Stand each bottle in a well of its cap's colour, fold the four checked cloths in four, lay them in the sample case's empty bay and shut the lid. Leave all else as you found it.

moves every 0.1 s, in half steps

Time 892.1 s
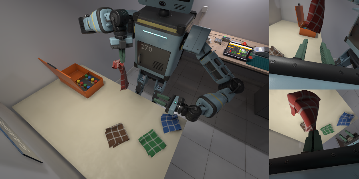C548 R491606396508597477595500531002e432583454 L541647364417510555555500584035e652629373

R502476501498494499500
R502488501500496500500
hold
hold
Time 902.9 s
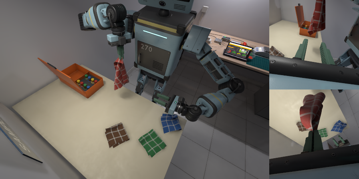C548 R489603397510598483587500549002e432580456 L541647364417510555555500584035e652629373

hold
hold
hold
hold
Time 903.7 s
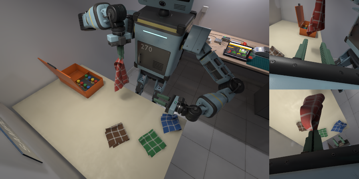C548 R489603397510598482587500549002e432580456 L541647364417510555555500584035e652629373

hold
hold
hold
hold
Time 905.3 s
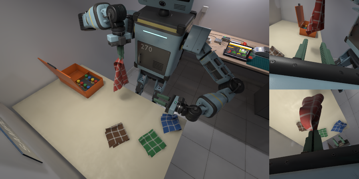C548 R489603397510598482587500549002e432580456 L541647364417510555555500584035e652629373

hold
hold
hold
hold
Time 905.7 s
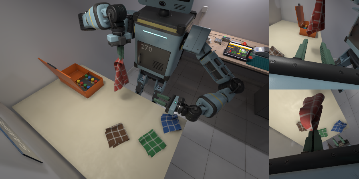C548 R489603397510598482587500549002e432580456 L541647364417510555555500584035e652629373

hold
hold
hold
hold
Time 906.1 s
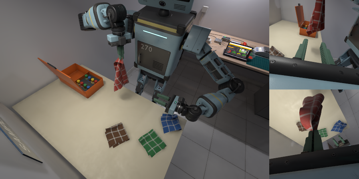C548 R489603397510598482587500549002e432580456 L541647364417510555555500584035e652629373

hold
hold
hold
hold
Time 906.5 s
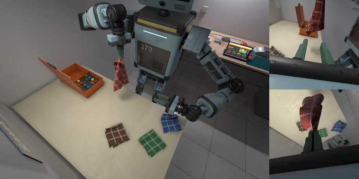C548 R489603397510598482587500549002e432580456 L541647364417510555555500584035e652629373

hold
hold
hold
hold
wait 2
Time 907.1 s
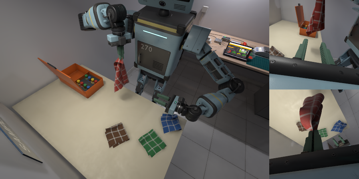C548 R489603397510598482587500549002e432580456 L541647364417510555555500584035e652629373

R498500499501506498500e500492504 L499500502500498500500
R498500499501514498500 L496500502
R497500498502524501500 L495502504500496500500
R495502497502530501500 L492502505500494500500
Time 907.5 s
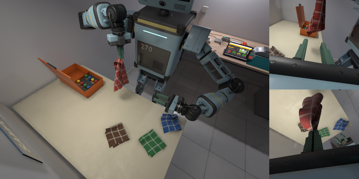C548 R489603397508598482592499540002e432578456 L541647364416510553553500585035e653629373

R494500494502534501500 L492502505500494500500
R494498494502536501500 L491502507500494500500
R496498495502538501500 L490502506502492501500
R496500495502538501500 L491500504502492501500
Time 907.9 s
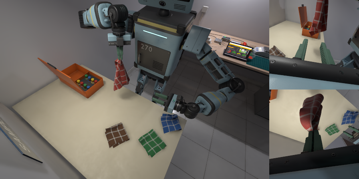C548 R488603396503598482599499514002e433576455 L539647365413510549549500587035e654629374

R494500494502538501500 L492500505500494500500
R493500496500538500500 L492502505500494500500
R495500497500538500500e504484500 L491502507500494500500
R495500497502536501500e507470504 L491502507500494500500
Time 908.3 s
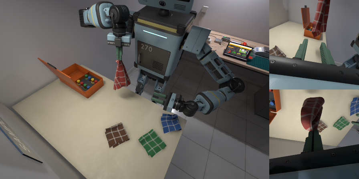C548 R486603395498599483599499486002e435574455 L537647367411510545545500589035e654629375

R495500497502536501500e510462506 L491500507500492500500
R496498495502538501500 L492500505500492500500
R495498497502538501500 L492502505500494500500
R495500497502536501500 L491502504500494500500
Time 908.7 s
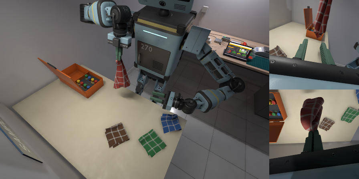C548 R486603394493599486591500459002e437568455 L535648368409510540540500592035e655630375

R495500497500536500500 L490502506500494500500
R495500497501538498500e505488499 L491502507500494500500
R495500497501538498500 L491502507500492500500
R498500496500538500500 L492500505500492500500
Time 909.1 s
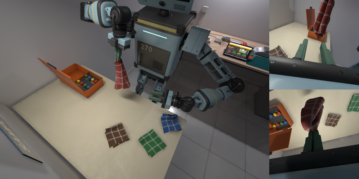C548 R484603393491599489576500435002e438566454 L533648369407510535535500594035e655630376

R498500496500536500500 L492500505502494501500
R497500498500536500500 L491502504502494501500
R497500498500538500500 L490502506500494500500
R497500498500538500500 L491500507500494500500
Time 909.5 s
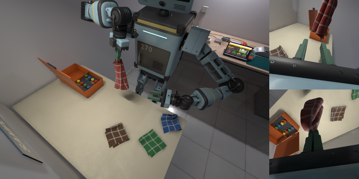C548 R484603393488599493555500417002e440565453 L531648370405509531531500595035e656631376

R495500497500536500500e507488500 L492500505499492502500
R495500497500536500500 L492502505499492502500
R497498498500538500500 L491502507500494500500
R497500498501538498500 L491502507500494500500
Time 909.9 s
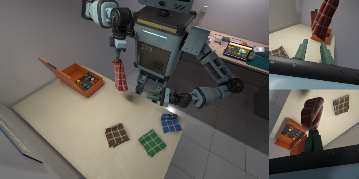C548 R483603392487599496530501405002e441563452 L530649371404509526526500597035e656632377

R497500498498536499500 L491500504500494500500
R497500498500534500500 L492500505500494500500
R498500499500530500500 L494500503500494500500
R498500499500524500500 L495502504
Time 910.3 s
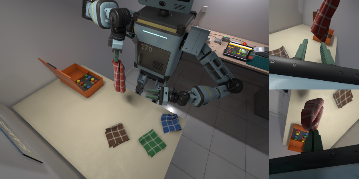C548 R482603392487599500505501400002e442562452 L528649372403509521521500598035e655632377

R498500499500518500500 L496502502500496500500
R498500499500514500500 L496500502
Re503492502
L500500500
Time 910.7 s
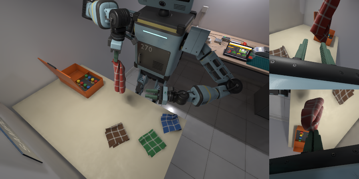C548 R482603392487599501494501400002e443562451 L527649373402509519519500598035e655633377

hold
hold
R500500500
hold
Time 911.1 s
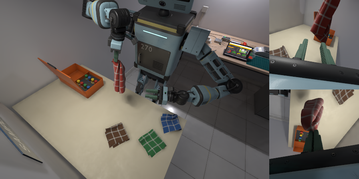C548 R482603392487599501495501400002e443561452 L527649373402509519519500598035e655633377

hold
hold
hold
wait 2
R500500500500508500500 L497500501
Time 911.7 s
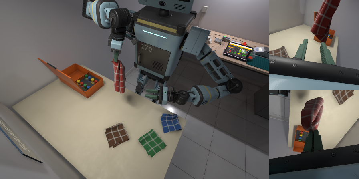C548 R482603392487599501495501400002e443561452 L527649373402509519520500598035e655633377

R498500499500516500500 L496500502500498500500
R499500497500526500500 L494500503500496500500
R499500497500532500500 L492500505500496500500
R498500499500536500500 L490500506502494501500
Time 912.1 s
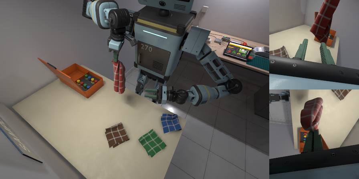C548 R482603391488599504477501403002e444561451 L526649373402509517517500598035e655633377

R498500499500538500500 L489502507502494501500
R498500499500538500500 L490502508500496500500
R500500500499538502500e506490501 L491500507500496500500
R501500498499538502500 L490500506500494500500
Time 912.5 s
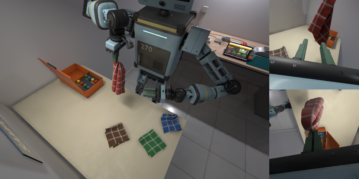C548 R481603391489599507450501413002e445560451 L524649375401508514514500599035e654634377

R499498497500538500500 L490500506499494502500
R498500499500538500500 L490502506500494500500
R498500499498538499500 L490502506500494500500
R500500500497538501500e503490502 L490500506500496500500
